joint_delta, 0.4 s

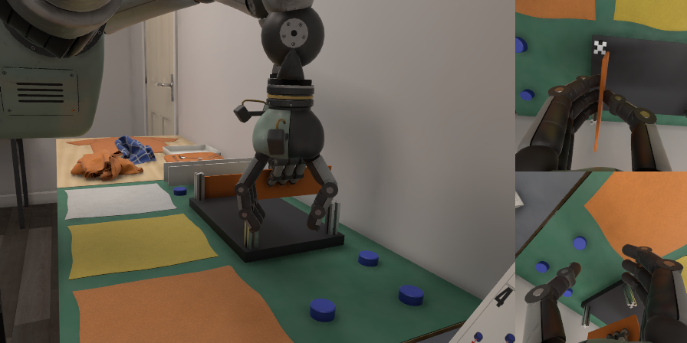R joints 145 76 -140 142 -83 10 7, 334 -351 145, 1 0 -100, -82 58 -1, 59, tips 0 -39 145, 23 38 147, 0 38 147, -23 38 147. L joints 113 -16 -106 84 -69 24 101, 428 -169 151, 0 -1 -100, 0 100 -1, 0, tips 0 9 144, 23 -6 146, 0 -6 146, -23 -7 147. Torso joints 655. Base. Camera 66 -795 330, 44 87 -23, 90 -44 4

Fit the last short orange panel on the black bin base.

R500499500500500500501501i500500500m500500501r500500500 L487523506524520473509501t500473483i500518491m500518490r500517492
